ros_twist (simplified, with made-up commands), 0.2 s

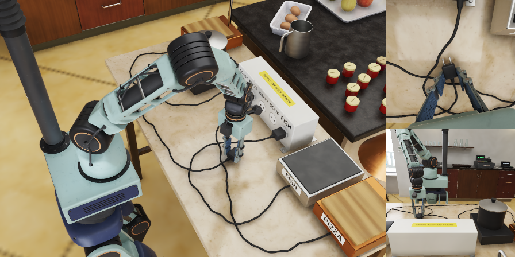R 444 -32 36, 1 -1 -100, 29 -96 1, 35. Base. Camera -64 -791 1139, 29 61 -73, 90 -44 -1

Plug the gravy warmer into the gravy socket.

twist: {linear: {x: -0.008, y: -0.007, z: 0.159}, angular: {x: 0.00, y: 0.00, z: -0.02}}
gripper: {position: 0.026}
cmd_vel: {linear: {x: 0.000, y: 0.000}, angular: {z: 0.00}}
